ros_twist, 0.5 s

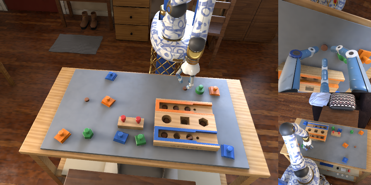R 385 82 64, 0 0 -100, 27 96 0, 38, tips 0 -27 146, 23 13 147, -23 14 147. Base. Camera 1153 -103 843, -65 -6 -76, -10 100 1

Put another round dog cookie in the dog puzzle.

twist: {linear: {x: 0.002, y: 0.001, z: -0.010}, angular: {x: 0.00, y: -0.01, z: -0.01}}
gripper: {position: 0.038}
thumb: {thumb_x: 0.000, thumb_y: 0.000, thumb_z: 0.000}
index: {index_x: 0.000, index_y: 0.000, index_z: 0.000}
middle: {middle_x: 0.000, middle_y: 0.000, middle_z: 0.000}
cmd_vel: {linear: {x: 0.000, y: 0.000}, angular: {z: 0.000}}
